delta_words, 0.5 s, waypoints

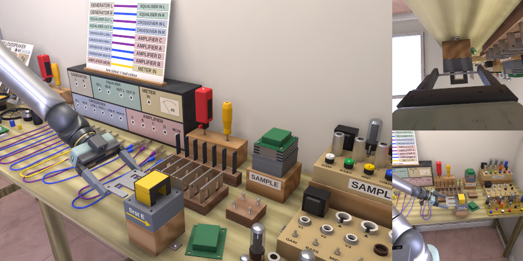R -190 425 668, 69 50 -52, 60 0 80, 95. Camera 539, -1 41 91, 100 3 0

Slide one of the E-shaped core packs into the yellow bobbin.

R right 12 down 1 near 9 close 10
